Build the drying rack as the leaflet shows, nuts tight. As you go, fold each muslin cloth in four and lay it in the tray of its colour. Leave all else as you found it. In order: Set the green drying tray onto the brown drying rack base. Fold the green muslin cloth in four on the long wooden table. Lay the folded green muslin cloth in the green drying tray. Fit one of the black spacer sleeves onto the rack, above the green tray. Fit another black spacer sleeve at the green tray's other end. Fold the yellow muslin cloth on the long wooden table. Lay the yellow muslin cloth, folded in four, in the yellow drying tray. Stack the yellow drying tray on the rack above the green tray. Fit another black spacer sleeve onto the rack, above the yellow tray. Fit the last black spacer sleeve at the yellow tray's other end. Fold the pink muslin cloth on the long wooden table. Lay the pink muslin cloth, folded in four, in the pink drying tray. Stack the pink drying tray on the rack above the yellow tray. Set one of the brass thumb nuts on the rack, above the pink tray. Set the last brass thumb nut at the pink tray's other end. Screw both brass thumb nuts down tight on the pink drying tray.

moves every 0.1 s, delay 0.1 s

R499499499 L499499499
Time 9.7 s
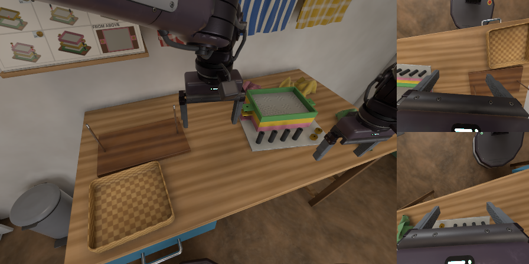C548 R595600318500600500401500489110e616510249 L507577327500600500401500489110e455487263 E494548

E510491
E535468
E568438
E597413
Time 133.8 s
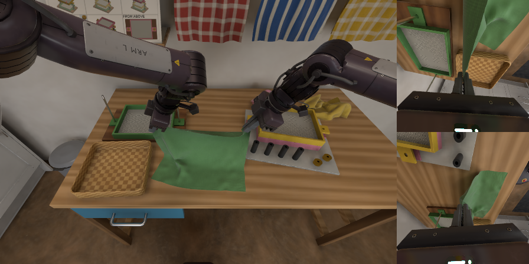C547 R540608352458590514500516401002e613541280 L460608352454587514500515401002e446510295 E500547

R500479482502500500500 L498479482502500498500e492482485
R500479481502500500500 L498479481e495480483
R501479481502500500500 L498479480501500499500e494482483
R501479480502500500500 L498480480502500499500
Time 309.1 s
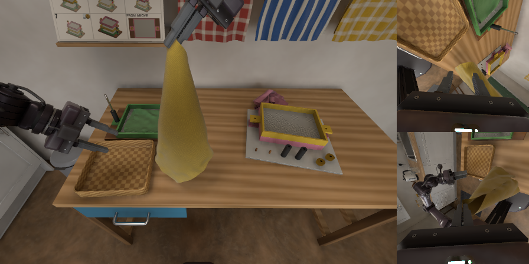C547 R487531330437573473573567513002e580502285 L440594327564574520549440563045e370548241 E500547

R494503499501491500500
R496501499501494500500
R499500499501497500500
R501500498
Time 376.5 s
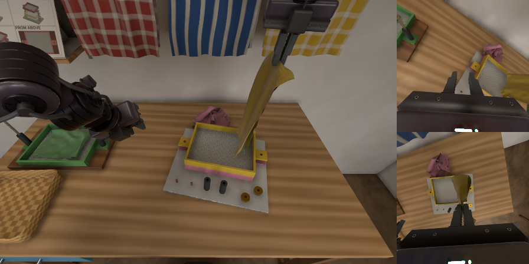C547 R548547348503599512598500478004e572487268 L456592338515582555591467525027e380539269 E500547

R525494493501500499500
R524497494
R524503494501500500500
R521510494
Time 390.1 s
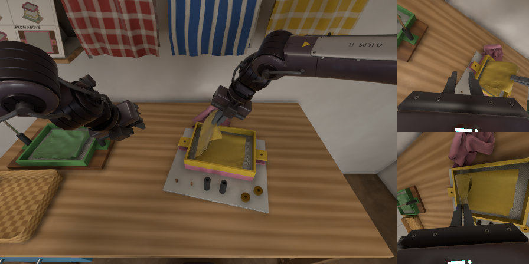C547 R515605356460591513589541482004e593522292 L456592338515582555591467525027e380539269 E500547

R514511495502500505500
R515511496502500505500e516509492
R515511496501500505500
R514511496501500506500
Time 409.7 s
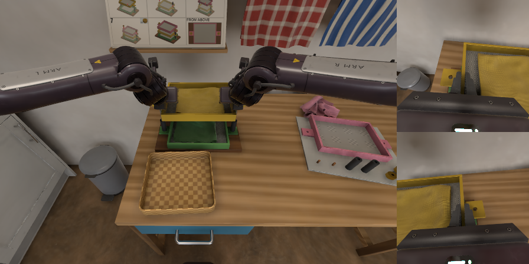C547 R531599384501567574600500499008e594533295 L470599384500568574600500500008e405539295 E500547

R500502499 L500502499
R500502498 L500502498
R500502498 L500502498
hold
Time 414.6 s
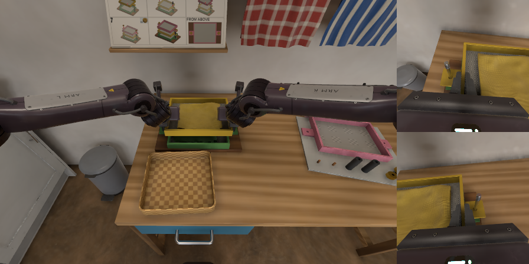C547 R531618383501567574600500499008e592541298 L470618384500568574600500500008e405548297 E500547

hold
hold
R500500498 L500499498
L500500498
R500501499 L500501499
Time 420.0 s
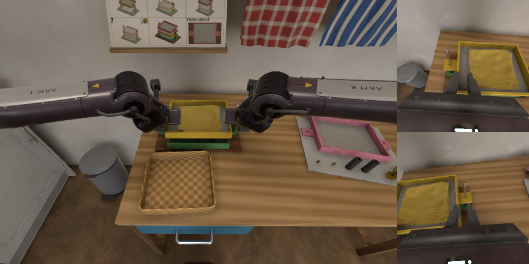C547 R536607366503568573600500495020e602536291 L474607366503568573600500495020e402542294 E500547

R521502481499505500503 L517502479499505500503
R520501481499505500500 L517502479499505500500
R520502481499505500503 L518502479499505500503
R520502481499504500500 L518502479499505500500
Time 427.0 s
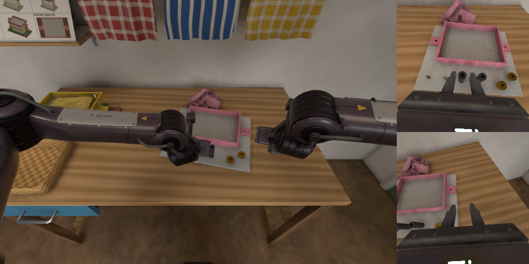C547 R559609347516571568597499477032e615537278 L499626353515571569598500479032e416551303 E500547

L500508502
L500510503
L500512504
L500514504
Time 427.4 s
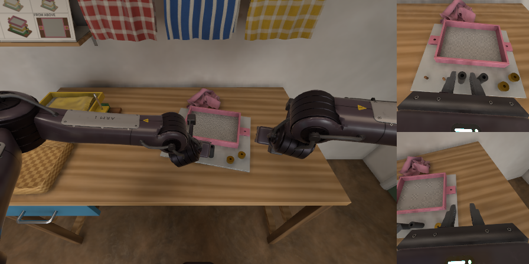C547 R559609347516571568597499477032e615537278 L500630354515571569598500479032e417553303 E500547

L500513504
L500511504
L500508502
L500506501e504500501
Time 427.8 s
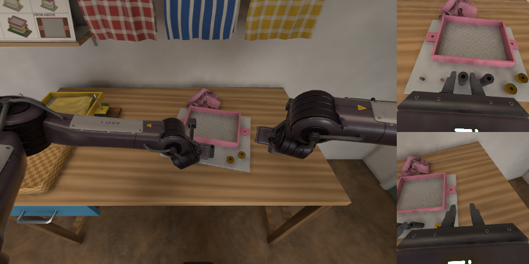C547 R559609347516571568597499477032e615537278 L500636357515571569598500479032e418555303 E500547

L499503500
hold
L499499499
hold
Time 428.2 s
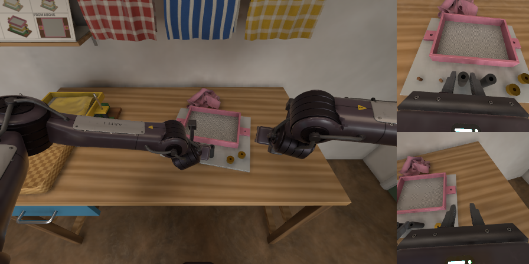C547 R559609347516571568597499477032e615537278 L500638357515571569598500479032e419555304 E500547

L500499499500500500468
hold
hold
hold
hold
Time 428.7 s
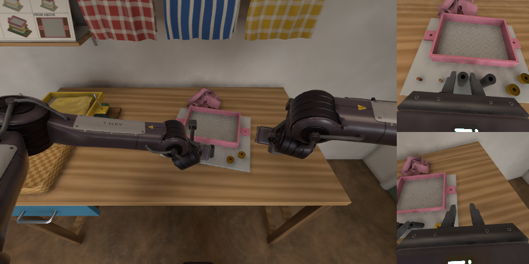C547 R559609347516571568597499477032e615537278 L500637357515571569598500479030e419555304 E500547

hold
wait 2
L499497499
L499495499
L499493499
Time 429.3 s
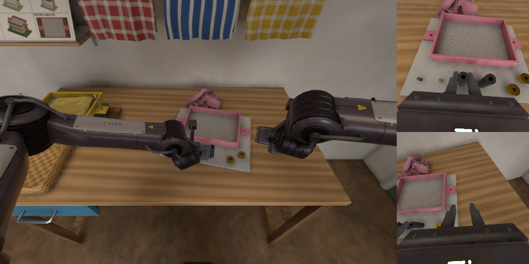C547 R559609347516571568597499477032e615537278 L500637357515571569598500479021e419555304 E500547

L499491499
L499490499
L499489499
L500489499
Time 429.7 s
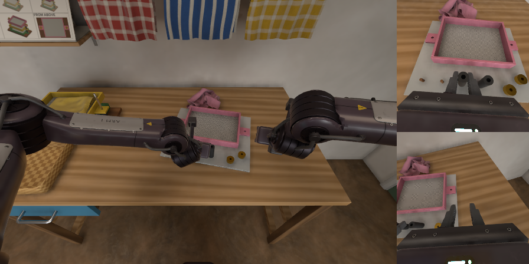C547 R559609347516571568597499477032e615537278 L500634357515571569598500479021e418554303 E500547

L500491499
L499493499
L499494499
hold
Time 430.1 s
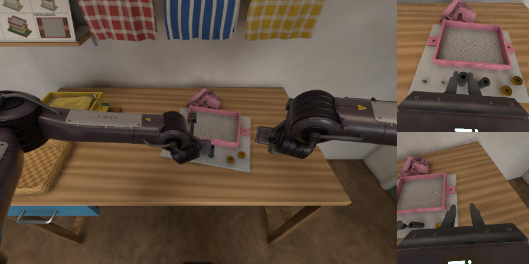C547 R559609347516571568597499477032e615537278 L500630357515571569598500479021e418552303 E500547

hold
hold
R496500499 L496494499
R492500499 L492489499
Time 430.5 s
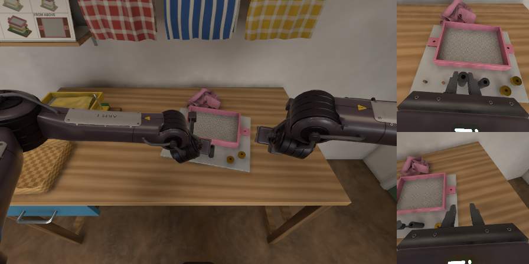C547 R559609347516571568597499477032e615537278 L500629357515571569598500479021e418552303 E500547

R488501499 L487484499
R485502500e485492515 L484481499
R483502500500499500500e481488516 L482478499
R482502500e480489516 L481475499
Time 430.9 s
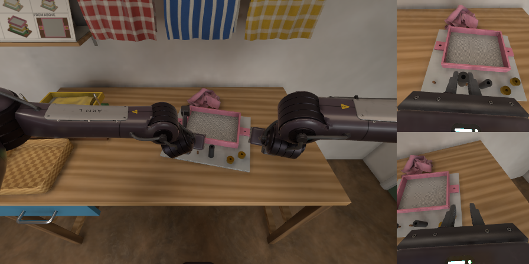C547 R554610347516571569597499478032e611536282 L494622357515571569598500479021e413549301 E500547

R481502499e479489516 L480475498
R481503500e476488516 L480475499
R480505500e475493517 L480477501500503500500
R478507500e474498518 L479481503500506500500
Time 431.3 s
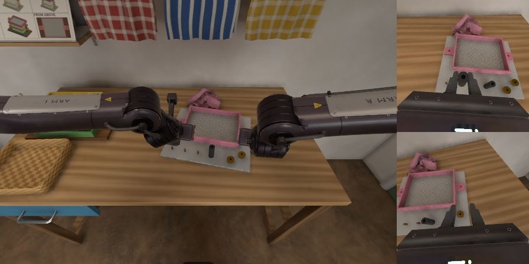C547 R547612347516571569598500478032e601530289 L487613357515571569598500479021e404544296 E500547

R476508500e470497518 L477483505500508500500
R475510500e468494516 L477484505500510500500
R475510500e469498515 L477484505501511500500
R476510501e471503514 L477485505501511500500
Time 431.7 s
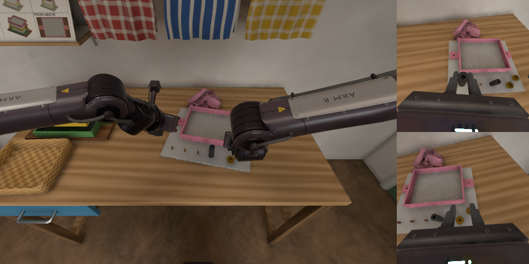C547 R537616348516571569598499478032e589528296 L477605359523571567595500467021e392542286 E500547

R476510500e469501512 L478485505500510500500
R476511500e466498510 L478485505500510500500
R476510500e469501509 L478484505500510500500
R477510501e473507508 L478485505500510500500
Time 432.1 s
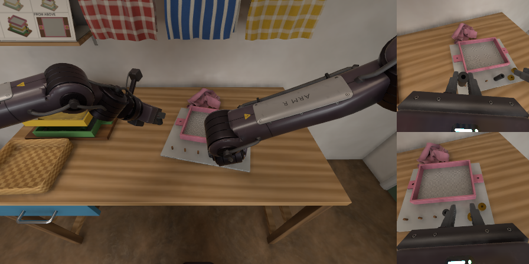C547 R525621349516571569598499478032e574527302 L466598362535571562587500451021e383542275 E500547

R479509501 L480486504500510500500
R481508500 L482487504500509500500
R485506499 L486489503500507500500
R490505499 L491493501500505500500
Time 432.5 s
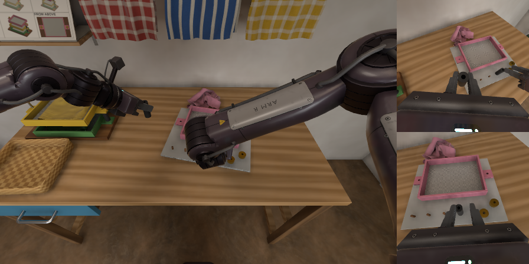C547 R516625349516571569598499478032e564531305 L457592364543571556579500439021e379542268 E500547

R495503499 L496496500
hold
hold
hold
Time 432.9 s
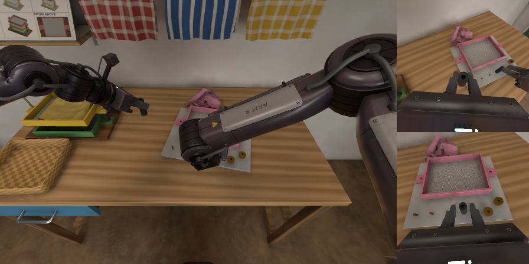C547 R513626349516571569598499478032e561532305 L455591365545570555577500436021e378542267 E500547

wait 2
L502499499
hold
R501499499
hold
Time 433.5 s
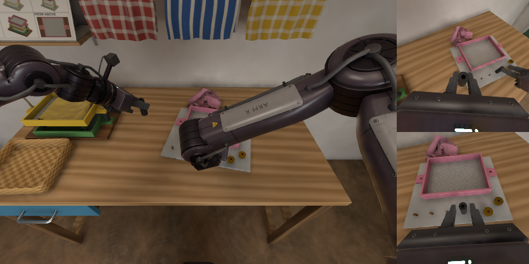C547 R513626349516571569598499478032e561532305 L456591365545571555577500436021e378542267 E500547

hold
R501502500
R502505502
R502508503
R502510503
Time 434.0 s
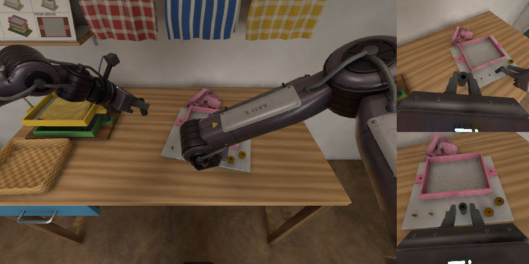C547 R514628350516571569598499478032e561533306 L456591365545571555577500436021e379542267 E500547

R502512504501499500500
R502513505
R502512504
R502511503
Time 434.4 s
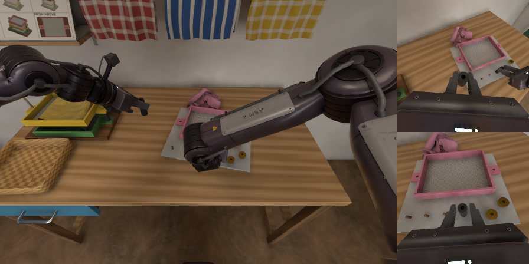C547 R514633352515570569598499479032e560536307 L456591365545571555577500436021e379542267 E500547

R501509502
R501506502
hold
R501500499
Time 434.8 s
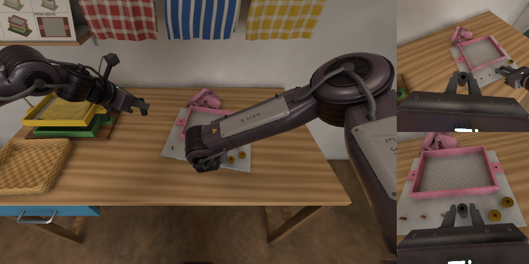C547 R514637354516570569598499479032e560539307 L456591365545571555577500436021e379542267 E500547

hold
R501499499500500501500
hold
hold
R501499499500500500468
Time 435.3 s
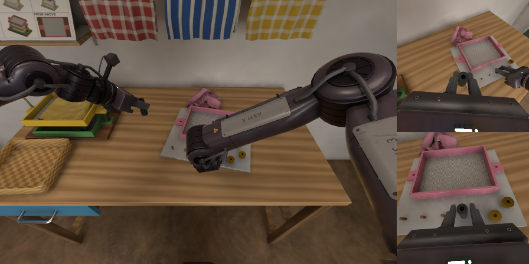C547 R514637354515571569598500479032e560539307 L456591365545571555577500436021e378542267 E500547

hold
hold
hold
hold
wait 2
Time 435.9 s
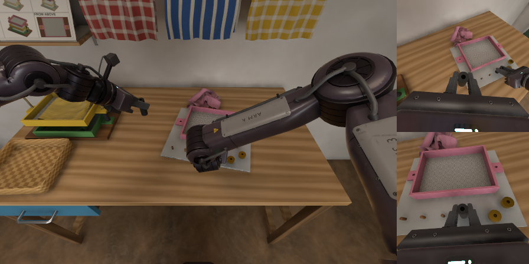C547 R514637354515571569598500479021e561539307 L456591365545571555577500436021e378542267 E500547

hold
R500498499
R500496499
R501493499
R501491498
R501490498
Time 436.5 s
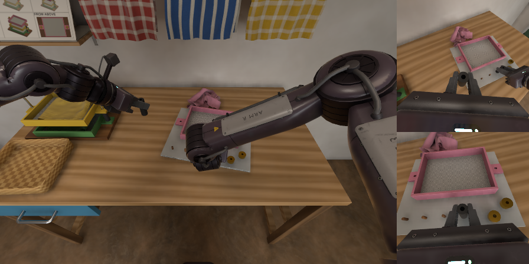C547 R514635354515571569598500479021e561538307 L456591365545571555577500436021e379542267 E500547

R501489499
R501489499
R501491499
R501493499
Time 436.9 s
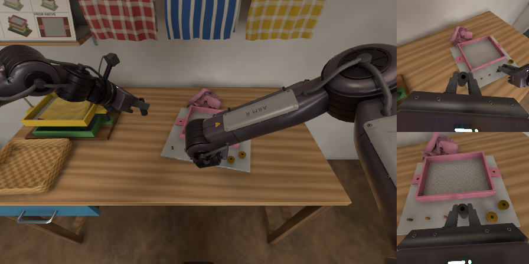C547 R514631354515571569598500479021e562536306 L456591365545571555577500436021e378542267 E500547

R501494499
Re498495499
hold
hold
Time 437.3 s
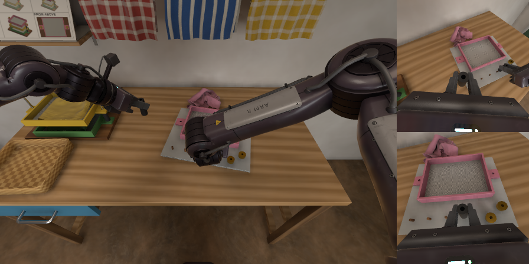C547 R514629354515571569598500479021e562534306 L456591365545571555577500436021e378542267 E500547

hold
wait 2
R503493499500498500500
R505487499500496500500
R508480499500494500500
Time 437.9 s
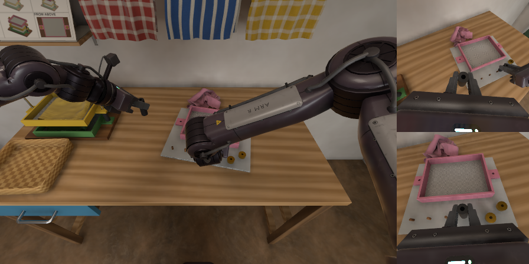C547 R515628354514571569598500480021e563533305 L456591365545571555577500436021e379542267 E500547

R511475499500493500500
R512472500500491500500
R512471500500490500500
R513474502500489500500
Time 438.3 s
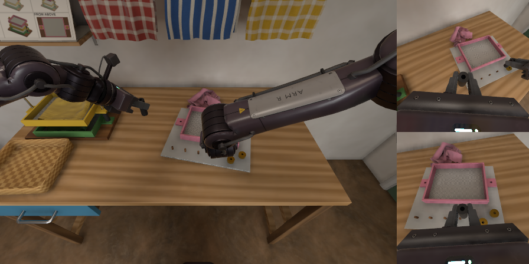C547 R519619354507571570600500491021e574525301 L456591365545571555577500436021e378542267 E500547

R514479504500488500500
R515483506500487501500
R515485506500487501500
R514485506500486500500
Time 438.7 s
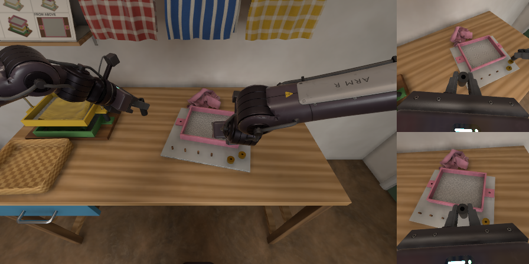C547 R524609356494571570600500509021e592521292 L455591365545570555577500436021e378542267 E500547

R514486506500486500500e536512477
R515485507501486500500e534515477
R515486507501486500500e529517479
R514485506500486500500e524516481
